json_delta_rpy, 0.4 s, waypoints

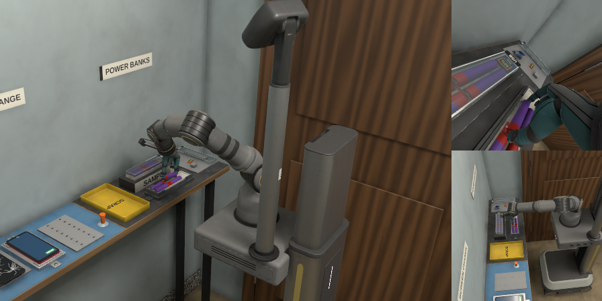R 460 -46 45, 1 14 -99, -1 -99 -14, 40, tips 12 5 104, 12 76 105, 6 37 53. Base. Camera -626 1266 953, 49 -76 -43, -83 -56 5

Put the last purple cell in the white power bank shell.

{"arm": {"position": {"x": 0.3, "y": -1.6, "z": -4.1}, "grip": 0.30, "thumb": {"thumb_x": 1.1, "thumb_y": 20.3, "thumb_z": -1.9}, "index": {"index_x": 1.3, "index_y": -20.9, "index_z": -1.0}, "middle": {"middle_x": 0.0, "middle_y": 0.0, "middle_z": -0.1}}, "base": {"forward": -0.1, "left": 0.1, "turn_left": 0.0}}
